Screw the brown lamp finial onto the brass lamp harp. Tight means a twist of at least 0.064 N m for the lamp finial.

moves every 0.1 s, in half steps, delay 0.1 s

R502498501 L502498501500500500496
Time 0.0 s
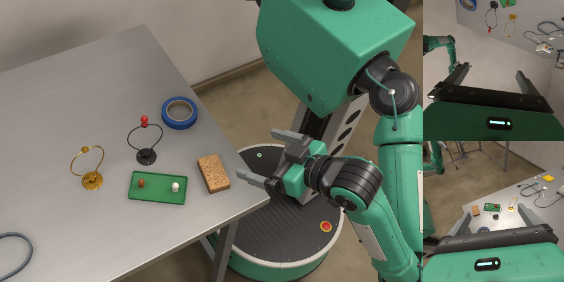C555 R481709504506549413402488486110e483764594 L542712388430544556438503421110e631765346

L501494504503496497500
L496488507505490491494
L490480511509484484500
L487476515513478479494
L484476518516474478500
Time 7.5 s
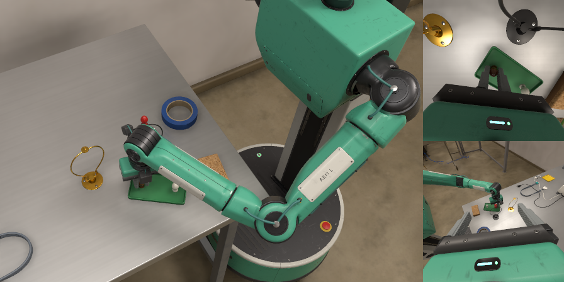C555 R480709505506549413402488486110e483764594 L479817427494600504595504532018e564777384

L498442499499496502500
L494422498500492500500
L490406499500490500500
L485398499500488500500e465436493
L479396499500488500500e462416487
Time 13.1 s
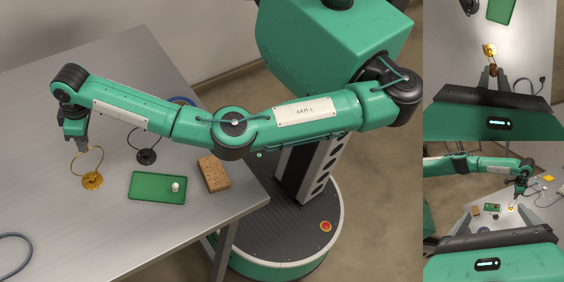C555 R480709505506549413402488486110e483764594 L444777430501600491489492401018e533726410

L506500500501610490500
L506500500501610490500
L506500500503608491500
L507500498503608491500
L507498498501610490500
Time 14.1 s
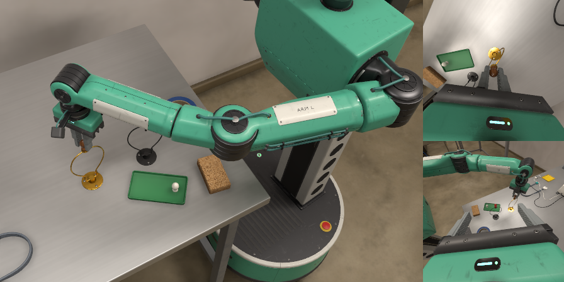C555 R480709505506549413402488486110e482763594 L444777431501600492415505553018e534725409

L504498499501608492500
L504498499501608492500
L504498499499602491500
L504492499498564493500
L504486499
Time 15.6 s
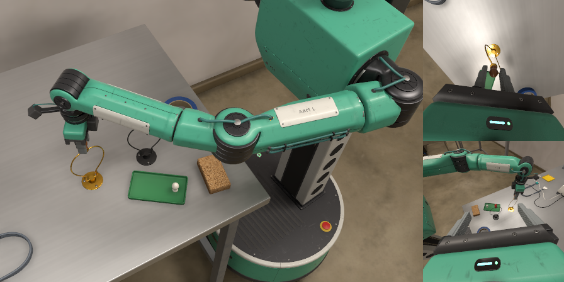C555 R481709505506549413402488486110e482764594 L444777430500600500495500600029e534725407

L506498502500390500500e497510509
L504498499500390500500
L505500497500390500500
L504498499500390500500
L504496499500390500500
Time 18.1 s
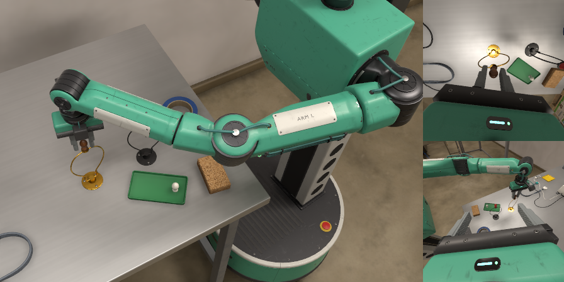C555 R480709505506549413402488486110e483764594 L444777431500600500591500541029e534730408

L504498499500422500500
L504498499500460500485
L504498499500524500500
L504498501500582500500
L504498499500608500500
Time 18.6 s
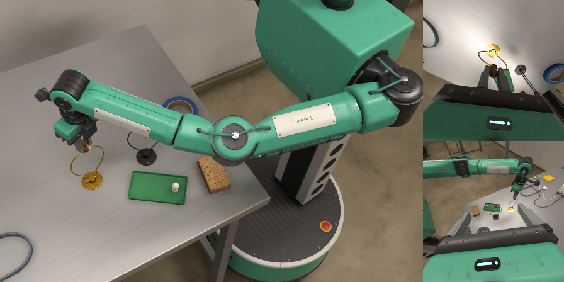C555 R480709505506549413402488486110e483764594 L444777431500600500563500578018e534732408

L504498499500612500500
L504498499500612500500
L504498499500612500500
L504498499500612500500
L504498499500612500500
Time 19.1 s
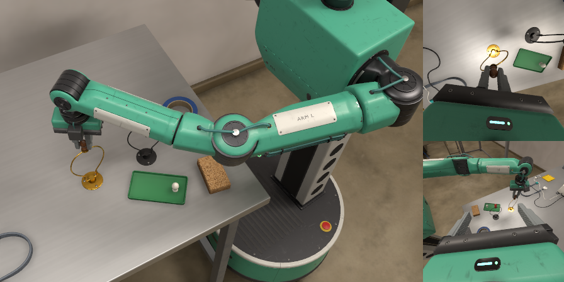C555 R480709505506549413402488486110e483764594 L444777431500600500599500487018e534730408

L504498499500612500500
L504498499500612500500
L504498499500612500500
L504498499500612500500
L504498499500612500500
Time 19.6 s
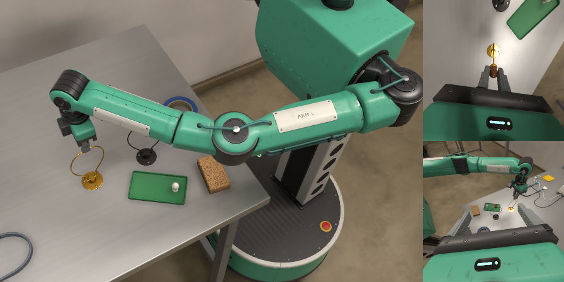C555 R481709505506549413402488486110e483764594 L444777431500600500539500408018e534728407

L504498499500612500500
L504498501502612501500
L504498501502612501500
L504498501499612502500
L504498501499612502500
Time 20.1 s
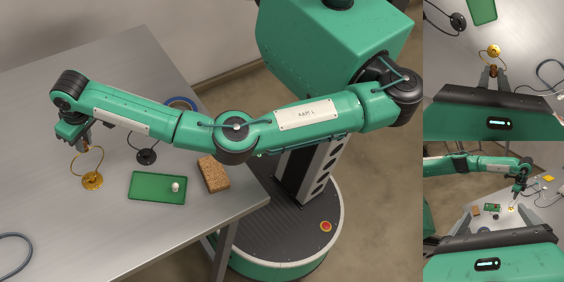C555 R481709505506549413402488486110e483764594 L444778431500600500440500420018e534727407

L504498501500612500500
L504498501500612500500e496502511
L504498501500612500500
L504498501502612501500
L504498499500612500500
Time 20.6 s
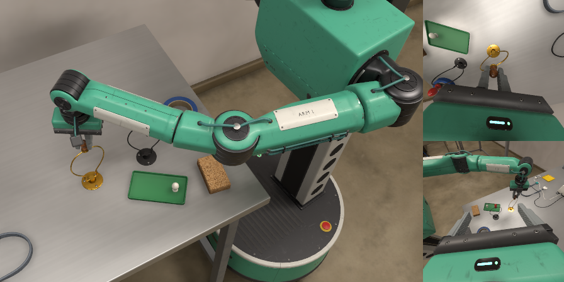C555 R480709505506549413402488486110e483764594 L444778431500600500401500511018e534726407

L504498499500612500500
L504498501500612500500
L504498501500612500500
L504498501500612500500
L504498499500604500500
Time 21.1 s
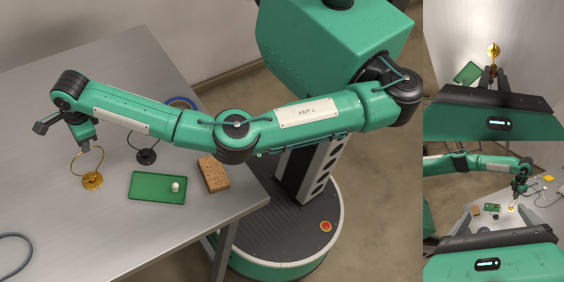C555 R481709505506549413402488486110e483764594 L444778431500600500459500591018e534725407

L504498499500566500500
L504498499500524500500
hold
hold
L504498501500456500510
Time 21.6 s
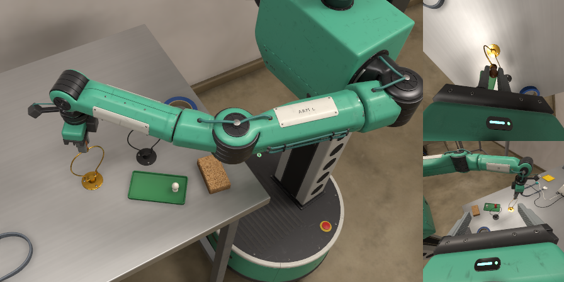C555 R480709505506549413402488486110e483764594 L444778431500600500508500600018e534725407

L504498501500410500500
L504498499500392500500e499508508
L505498497500390500500
L504498499500390500500
L504496499500390500500
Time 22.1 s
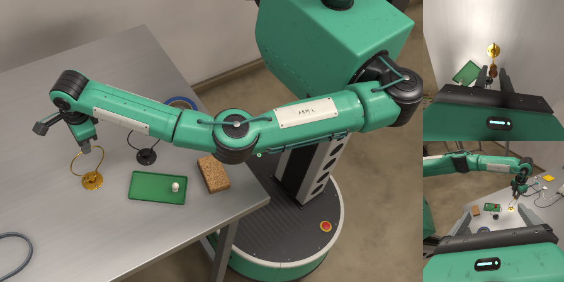C555 R480709505506549413402488486110e483764594 L444778431501600500440500580028e534726407

L504496499499390502500
L504498499499390502500
L504498499500392500500
L504498499500390500500e496512513
L504498501500390500500
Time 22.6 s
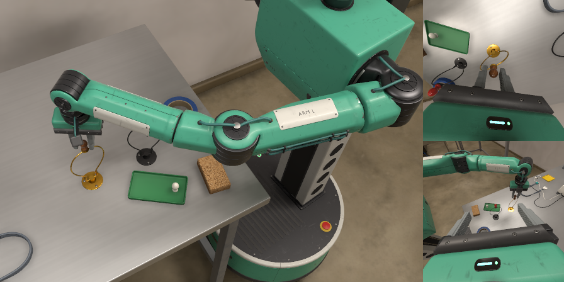C555 R481709505506549413402488486110e483764594 L444778431500600500400500490028e534726407

L504498501500390500500
L503498499500390500500
L504498499499390502500
L504498499499390502500
L504498499500390500500
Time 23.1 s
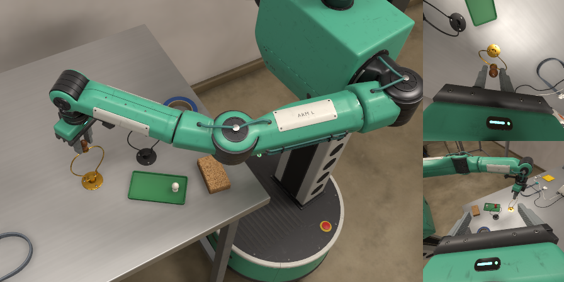C555 R480709505506549413402488486110e483764594 L444778431500600500456500410028e534728407

L504498499500390500500
L504498499500392500500
L504496499500390500500
L504498499500390500500
L504498499500390500500
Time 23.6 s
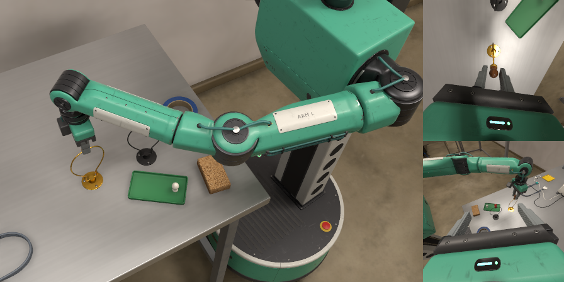C555 R480709505506549413402488486110e483764594 L444778431500600500554500416028e534729408

L504498499500392500500
L504498499500392500500
L504498499500390500500e496510513
L504498499500390500500
L504498501500390500500
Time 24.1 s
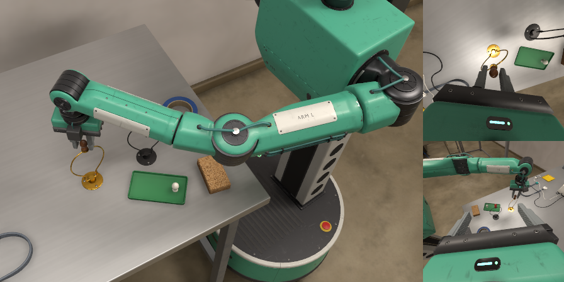C555 R480709505506549413402488486110e483764594 L444778431500600500600500501028e534730408

L504496499500390500500
L504498499500396500500
L504498499500422500500
L504498499500460500486
L504498501500524500500
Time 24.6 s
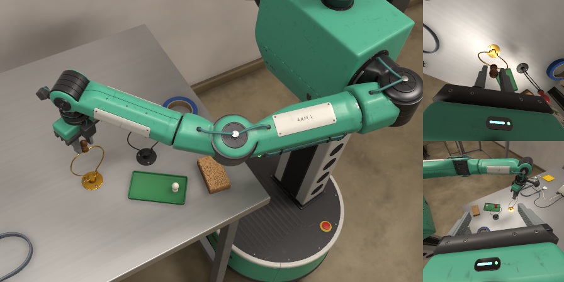C555 R480709505506549413402488486110e483764594 L444778431500600500559500581028e534731408

L504498499500580500500
L504498499500608500500
L504498499500614500495
L504498499500612500500
L504498499500612500500
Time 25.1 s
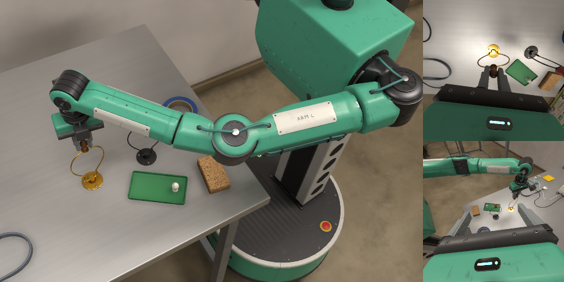C555 R480709505506549413402488486110e483764594 L444778431500600500596500528018e534730408

L504498499500612500500
L504498499500612500500
L504498499500612500500
L504498499500612500500
L504498499500612500500e497502509
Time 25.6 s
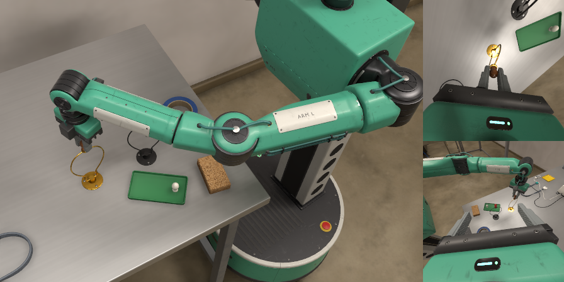C555 R481709505506549413402488486110e483764594 L444778431500600500573499432018e534729408

L504498499500612500500
L503498499500612500500
L503498499502612501500
L504498501501612503500
L504498501499612502500
